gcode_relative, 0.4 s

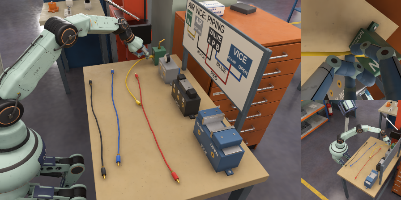R 649 369 50, 58 -1 -81, 81 -1 58, 16, tips 0 28 100, 9 3 142, -10 3 142. Base. Camera 342 -771 711, 22 73 -64, 96 -28 1

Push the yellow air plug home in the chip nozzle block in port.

G91 G1 X18.2 Y0.3 Z3.9 A0.0 B0.0 C0.0 S1.8
M100 (thumb) 0.0 1.1 1.9
